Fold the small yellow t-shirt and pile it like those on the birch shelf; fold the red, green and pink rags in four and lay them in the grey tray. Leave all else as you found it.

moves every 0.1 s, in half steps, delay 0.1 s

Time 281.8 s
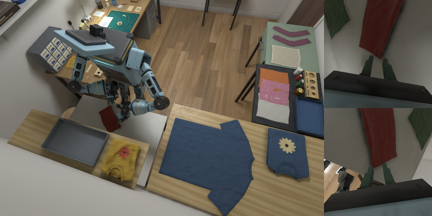C563 R349830426461585465431447450030e297758432 L382829379455585473565552555027e479759386

R471478464510472485500e427442513 L501478520513474488504
R469480459510472485500e428444522 L498480520513474488500
R471486461510472485500e432450526 L498486520513474488503
R476490460509472487500e443454525 L498490520514474491500
R482496463511470488503 L498496520514472491500
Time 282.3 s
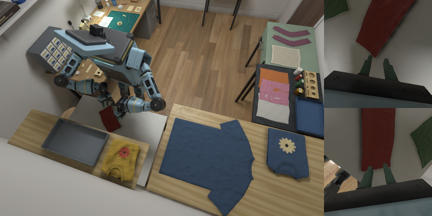C563 R342825417480592466440461430030e282746436 L382824384469591474555539573032e473759383

R486498464511470491500 L493498520512472495500e468508491
R488502465511468494500 L490502520513470498500
R488502463511466494500 L487504518513470498500
R489502461511466494500 L486504519513470498500
R488504463510468495500 L483504519513470501500
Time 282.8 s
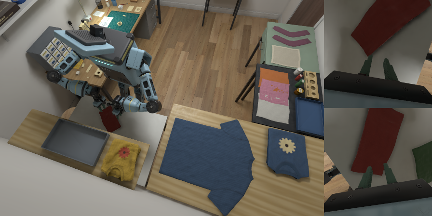C563 R339824407497596472461473412033e274738440 L380824389479595479534528590032e465763381

R489504464510468495500 L481504521513470501503
R491504465511466494500 L480504520511470499500
R491504468511466494503e505484494 L480504520513470498500
R493506472510466495500 L480504517513470498500
R494506473510466495500 L480506517511470499500
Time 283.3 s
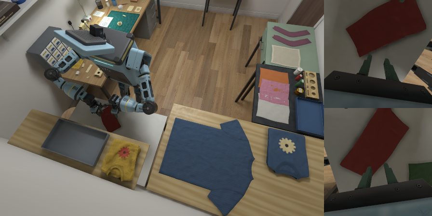C563 R336826397510598484491485401036e274733439 L375825395485598485505515599035e456769382

R496506478510468495500 L480506514511470499500
R497504482508470497500 L481506513510472501500
R500508484506470500500 L482508511507474501500
R503510484504472501500 L484510510504476501500
R506510484506474502500 L482510508504476501500
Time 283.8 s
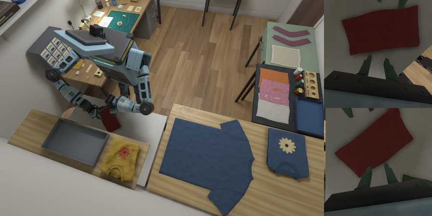C563 R335827392515599495517493402036e276735438 L370827398488599490481507598035e451774384

R506512484504474501500 L484512510506476502500
R509514487504474501500 L484514510506476502500e485512508
R511514488504474501500 L483514507504476501500
R512514489504476501500 L485512505504478501500
R511514494503480503500 L488512505504480501500
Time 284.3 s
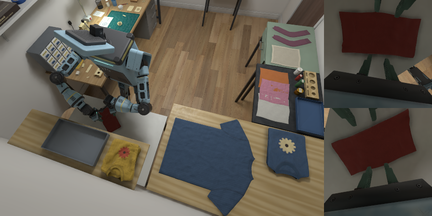C563 R338831388514599504543498410036e283741433 L365831401488599492457502590035e446779387

R508510497501484501500 L490510505501486501500
R505506497501490501500e514500493 L493506502501490501500
L497504500
R501500499500498500500
hold
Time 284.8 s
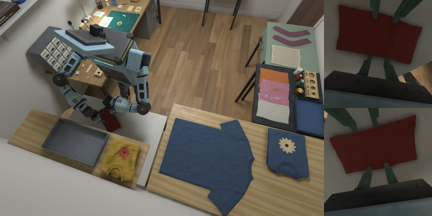C563 R339833387512599507552500414036e287742432 L363833401488599493448500585035e444780388

hold
R499506499499502501500 L498506496501500499500
R497516497497502503500 L498516493503502497500
R494528498498502506500 L497526492501502496500
R494534498498502506500 L497534492502502494500
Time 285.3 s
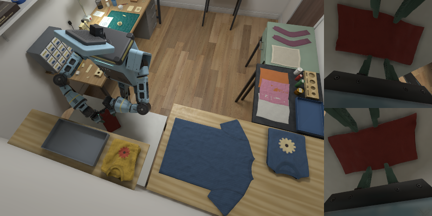C563 R339835386511599506551500414036e288743432 L363835400490599494449500586035e443781388

R499536499497502503500 L498536496
R499532499497502503500 L501534499503502497500
R500524500 L500526500
R500516500 L500516500
R499510499 L501512501
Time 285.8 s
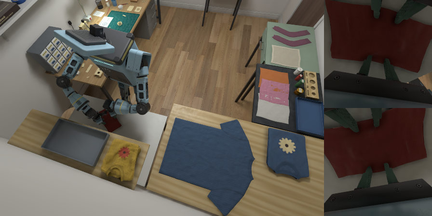C563 R338843386508600504550500413036e290748431 L362843399493600496450500586035e442783390

hold
L500500500
hold
hold
R500502500 L500502500
R500504500 L500504500
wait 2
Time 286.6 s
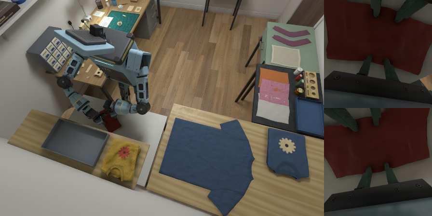C563 R338844386508600504550500413036e290748432 L362844399493600496450500586035e442783390

R500504500500500500494 L500504500500500500494
hold
R500504500500500500497
R500504500500500500490
R500504500500500500496 L500504500500500500494
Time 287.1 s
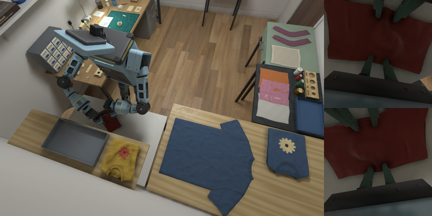C563 R338844386508600504550500413022e290748432 L363844399493600495450500586029e442783390

hold
L499504501501500501497
hold
hold
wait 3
L500504500501500499503
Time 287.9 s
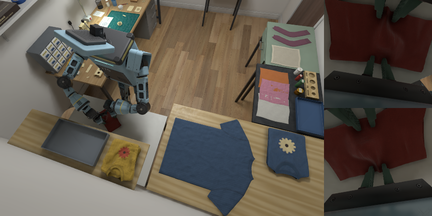C563 R338844386508600504550500413023e290748432 L362844399492600495449500586021e442783390

hold
hold
L500504500501500501497
hold
hold
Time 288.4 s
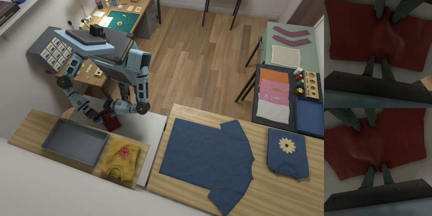C563 R338844386507600504550500413023e290748432 L362844399493600495449500586021e442783390

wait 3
L500504500500500500503
hold
hold
L500504500501500501497
hold
L500504500500500500490
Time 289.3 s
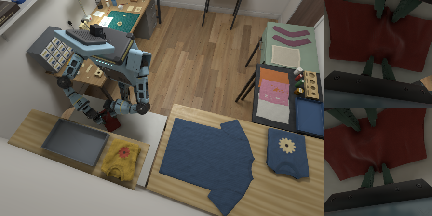C563 R338844386508600504550500413023e290748432 L362844399493600495449500586023e442783390

hold
L500504503500500500509
hold
hold
hold
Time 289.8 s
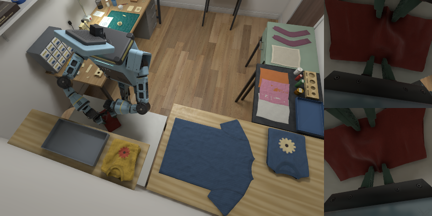C563 R338844386508600504550500413023e290748431 L362844400493600495449501586022e442783390

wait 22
R500504503501500499493 L501504499503500500494
hold
hold
L500504500500500500500
R500504500501500501494 L500504500500500500494
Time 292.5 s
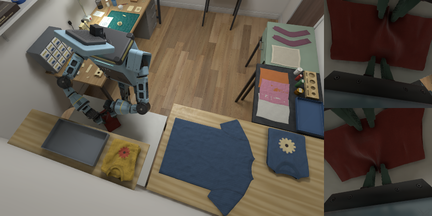C563 R338844386508600504550499413017e290748432 L363844399493600496449500586016e442783390

hold
R500506500500500500497 L500504500500500500497
R499504501 L499504501500500500495
R499504501500500500495
hold
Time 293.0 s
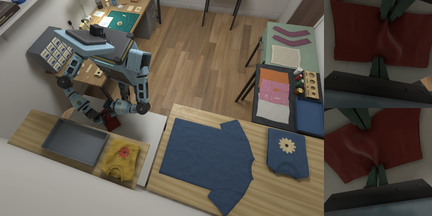C563 R338844386508600504550500413004e290748432 L362844399493600495449501586001e442783390

hold
hold
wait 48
L500490500
L499478501501500501519
L495474506501500499500
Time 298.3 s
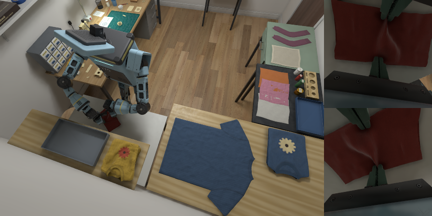C563 R338844386508600504550500413004e290748432 L362842400492600495449500586009e442783390

L489480512503500497531
L484490515
L487498515501500499500
hold
L497504503
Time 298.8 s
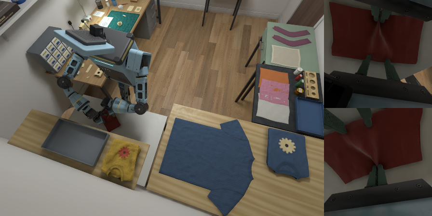C563 R338844386508600504550500413004e290748432 L359839403494600497449500586040e438783390

L500512500
L500520500
L500522500
L500520500e500500500
L500516500
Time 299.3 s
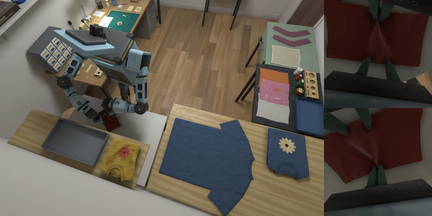C563 R338844386508600504550500413004e290748432 L359843403494600497449500586040e438784391

L500510497
L501508499
hold
hold
L500508500500500500494
hold
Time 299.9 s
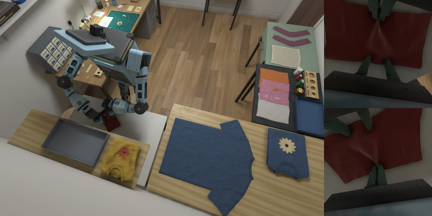C563 R338844386508600504550500413004e290748432 L359844403494600496449500586039e438784391

hold
hold
L501506501501500501494
hold
hold
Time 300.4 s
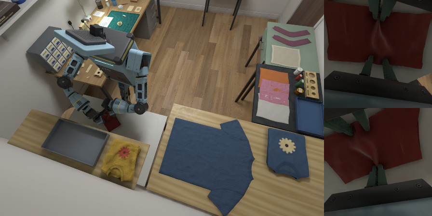C563 R338844386508600504550500413004e290748432 L359844403494600495449501586028e438784391

hold
L501506501503500500494
hold
hold
hold
L501508501500500500493
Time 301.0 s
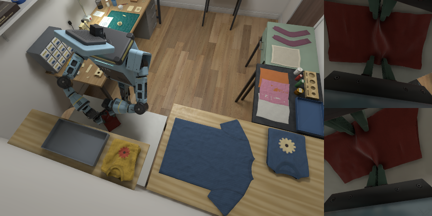C563 R338844386508600504550500413004e290748432 L359844403494600496449500586023e438784391

hold
L500506503
hold
L500506503503500500494
hold
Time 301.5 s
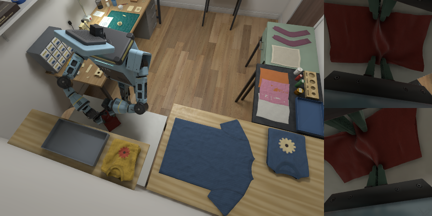C563 R338844386508600504550500413004e290748432 L359844403494600496449501586011e438784391

hold
hold
L501506501501500501494
L501506501501500501494
hold
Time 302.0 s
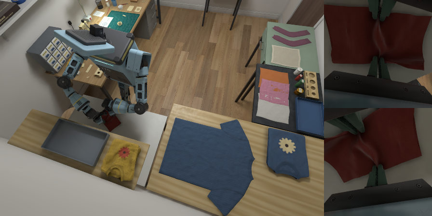C563 R338844386508600504550500413004e290748432 L359844403494600496449500586006e438784391

hold
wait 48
R499494501500496500500e500488497 L503496500500498500500
R499482501500494500500 L503482500500494500500
R497462500500490500500 L501462499500490500500
R496450502500488500500 L501448499499488501500
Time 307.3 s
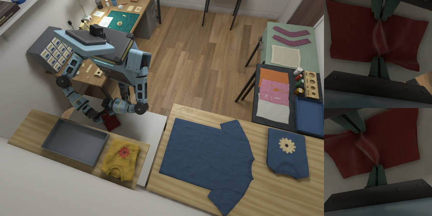C563 R338841386507600504553500415004e290746431 L360841403494600496447500585002e438784391

R496442502 L500440497
R496438502501500499500 L498436496499500501500
R493434499501504499500e482456505 L497434495499506501500
R492434501501508499500e482454505 L497436495499508501500
R492434501503512497500e479458508 L497434492499512501500
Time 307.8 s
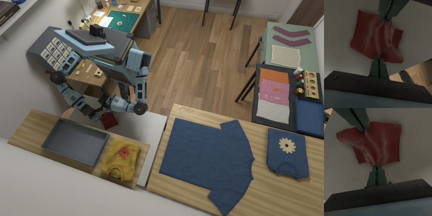C563 R336822386508600504554499416004e283733433 L359823401492599494446501584003e438777386

R490436502501514496500e475462513 L498436490499514501500
R490434499498518496500 L498434485496516499500
R492434501497522495500 L499436483493520499500
R492442501495520493500 L499442483492520501500e493458478
R493448499497518495500 L499448483494518500500e498450475
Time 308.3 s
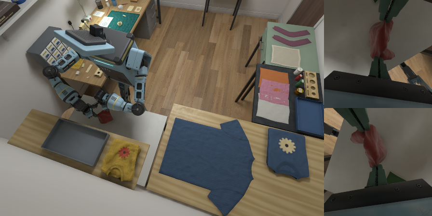C563 R334805387513599500539495408003e276723437 L359805398490599491460505592002e436768380

R496462499498514496500 L501462487496512499500e499454477
R496476499497510497500 L501476490497508500500e500466484
R497490500 L501490496
hold
L500500500
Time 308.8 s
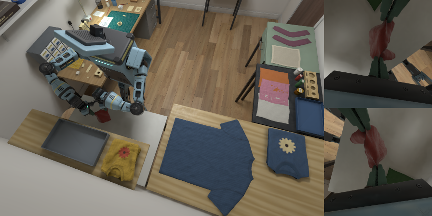C563 R333799387515599498531493405003e274720440 L359799395489599489467507594002e436761377

hold
hold
hold
hold
R500502500
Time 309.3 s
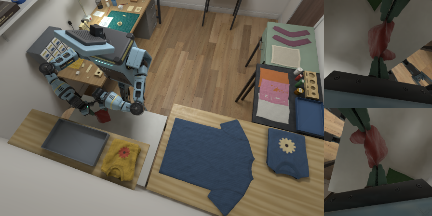C563 R333799386515599498531493405003e274720440 L359799395489599489466507594002e436761377

hold
hold
hold
hold
hold
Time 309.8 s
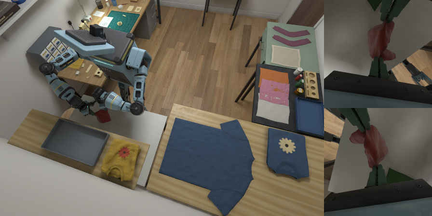C563 R333799386515599498531493405003e274720440 L359799395489599489466507594002e436761377

hold
hold
hold
R497488497500504500500 L498488496499504499500
R494472495499508499500 L495472488497508500500
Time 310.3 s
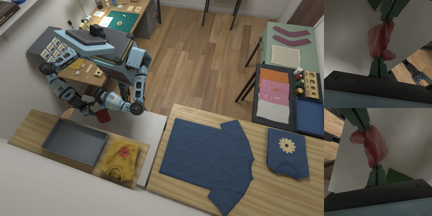C563 R333798386515599498530493405003e273720440 L359798395489599489468507594002e435760376

R491452492497514500500 L492452479497512500500
R487440491497516500500e492462515 L491440474496516499500e493446483
R485428490496518499500e491454519 L488430471496518499500e492426479
R484424491496520499500e490456520 L487426470496518499500e490430484
R484424491496522499500e491460519 L487424472496518499500e491438486
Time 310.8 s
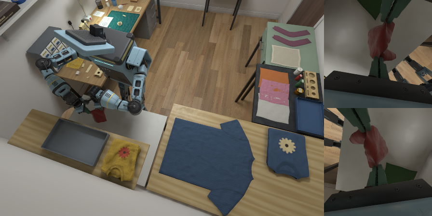C563 R330782384515599492516489402003e271710444 L356782388488598487482510598003e434746372

R482422490496522499500e493460520 L486422474496520499500e494428489
R484422491496520499500e496462520 L486422474496520499500e493430493
R484420491496520499500e497462521 L486422477494518500500e491438498
R484422494494518500500e497462521 L486422480493516502500e494432500
R487418494492516501500e497460524 L486418480490512502500e495426503
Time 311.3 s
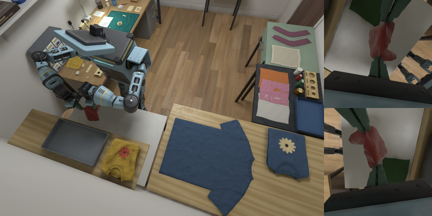C563 R326762382514598485498485401003e270702449 L353763382486598485497514599002e432731371

R488414495489516501500e499460526 L486414482489512504500e490436505
R486414495489516501500e500462527 L486414485490512502500e492434509
R486416495490516499500e502462525 L485416484489512501500e494428513
R487416494490514499500e504462525 L483416483487512502500e492434515
R486426495489514501500 L483426480489512504500e489456512
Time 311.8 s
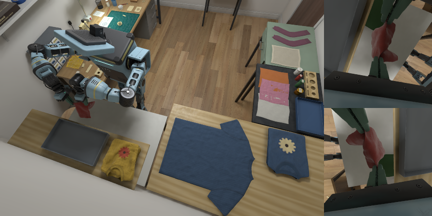C563 R322737381511596473483475405003e270689457 L348737377482596477509525596002e429709373

R484430491489516501500 L481428476489512504500e487462512
R479432484485516502500 L477432469483510504500
R474438475479514506500 L472440459479506506500
R469440457473512506500 L465442445475504507500
R464444441472512507500 L460444433472504507500
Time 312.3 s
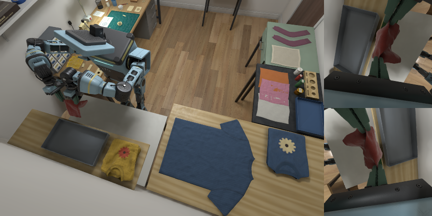C563 R316719375504590456472459413003e271683461 L342719368476590463516541590002e425700377

R462456432472512507500e514490493 L459454426472504507500
R460466427472512507500e515492489 L458466423472502507500
R463482427475510507500e513502482 L461482423475500507500e485498505
R464500429481506507500e511514472 L464498426481500507500
R466500427482504505500e512516471 L464500426482498508500
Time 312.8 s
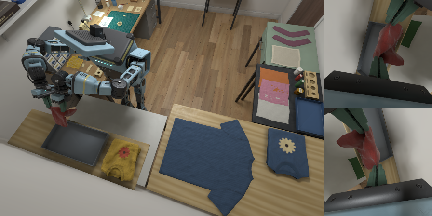C563 R306712356493578437468439428003e274683457 L332712348471578445514561578002e419698379

R465508424483504504500e513520467 L465510424483498507500e473524500
R465516421483502504500e516524464 L465516421482498505500e469528499
R468520421485502505500 L467520423485498505500
R471514424483502507500 L470514425485498505500
R474518427485502505500 L473520428485498505500
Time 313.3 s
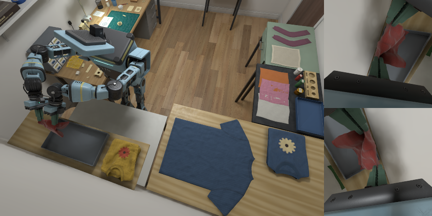C563 R297715335489568427469428438003e279690447 L323715327469568434510572569002e411703380

R474526429488502505500 L474526429486498507500
R476532431489502504500 L476530431488498505500
R480534437489502504500 L479532436489498504500
R485530447490502502500 L483530447492498503500
R489522461493502502500 L488524463495498503500
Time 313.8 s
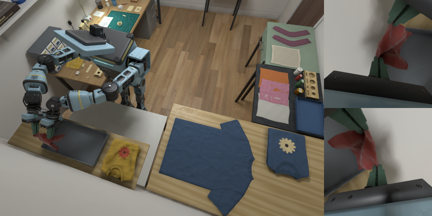C563 R291723317486560421470421446003e287701436 L317722309468560427506579561002e402710383

R493516475496502502500 L491516476496500502500
L496508489
R500504497
hold
hold
